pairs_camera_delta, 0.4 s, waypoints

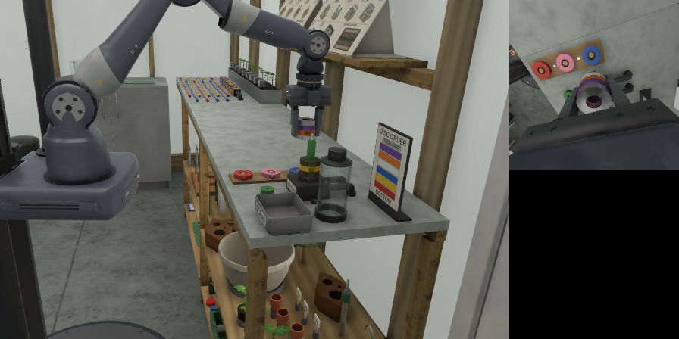R 135 -101 1122, -4 94 34, 97 -5 24, 52. Base. Camera 434, 4 -94 -35

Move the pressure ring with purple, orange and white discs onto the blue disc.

position x=-6 y=+59 z=+54 rotation rx=+0.3 ry=+0.1 rz=-0.2 grip=-8 | base forward=+0 left=+0 turn_left=+0.0
